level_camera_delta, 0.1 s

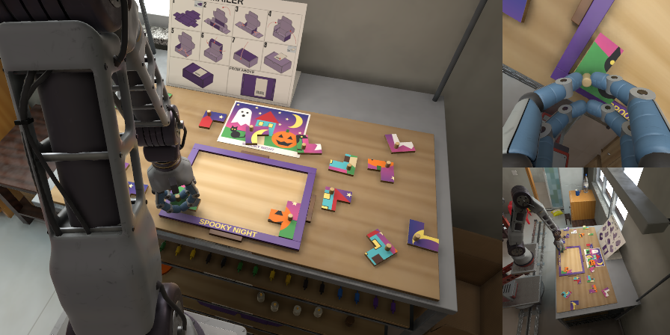R -176 731 485, 0 100 0, 94 0 34, 7, tips 18 -10 146, 18 12 146, -18 6 143, -18 -6 143. Base. Camera 1677, -1 78 63, 100 1 0

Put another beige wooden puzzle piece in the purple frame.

R498512499501500501493t500509496i500487494m500495498r500505498
